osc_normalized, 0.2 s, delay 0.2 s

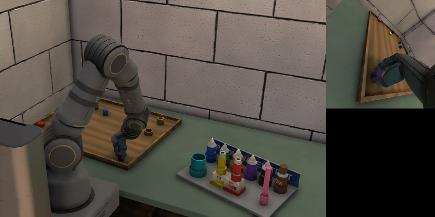R 387 14 888, 0 0 -100, 61 79 0, 18, tips 13 24 105, 20 54 106, 5 54 105. Base. Camera -744 -634 1692, 82 36 -44, 41 -91 2

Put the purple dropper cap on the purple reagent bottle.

[0.000, 0.000, 0.081, 0.000, 0.000, 0.000, 0.97, 0.000, 0.000, 0.000, 0.000, 0.000, 0.000, 0.000, 0.000, 0.000, 0.000, 0.000, 0.000]
